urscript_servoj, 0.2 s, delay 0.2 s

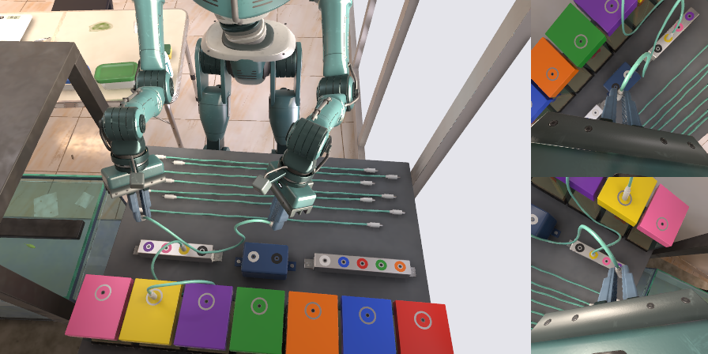R joints 43 -3 -8 82 -1 -99 -33, 620 -163 187, 44 0 -90, 59 -75 29, 10. L joints 50 6 -19 75 28 -97 -39, 623 126 196, 34 -23 -91, -84 -51 -18, 10. Torso joints 437. Base. Camera 945 133 881, -53 -4 -85, -7 100 -1
servoj([0.7463, -0.0604, -0.1401, 1.4349, -0.0171, -1.7255, -0.5763]) # right
rq_move(231) # right
servoj([0.8677, 0.1079, -0.3282, 1.3172, 0.4824, -1.7003, -0.6860]) # left
rq_move(231) # left
set_torso([0.437])
set_base([0.000, 0.000, 0.0000])

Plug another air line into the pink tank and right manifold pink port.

servoj([0.7588, -0.0799, -0.0147, 1.4136, -0.0109, -1.5325, -0.4717]) # right
rq_move(255) # right
servoj([0.8438, -0.0657, -0.3414, 1.2813, 0.4130, -1.4959, -0.5023]) # left
rq_move(255) # left
